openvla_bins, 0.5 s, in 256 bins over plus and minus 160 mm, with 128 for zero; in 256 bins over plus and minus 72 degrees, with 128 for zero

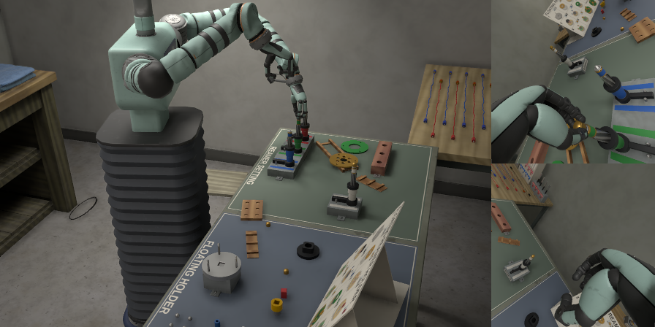R 98 -235 1564, 4 87 49, 100 1 -10, 14, tips 14 21 91, 14 58 92, 5 36 62. L 198 -181 2096, 3 87 49, -47 -42 77, 6, tips 13 -28 104, 21 -46 105, 5 -47 105. Base. Camera 1952, -3 -87 -49

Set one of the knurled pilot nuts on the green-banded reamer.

128 127 129 128 128 128 46 128 128 128 128 128 128 128 128 128 128 127 128 131 208 173 0 128 128 128 128 128 128 128 128 128 128 128 128
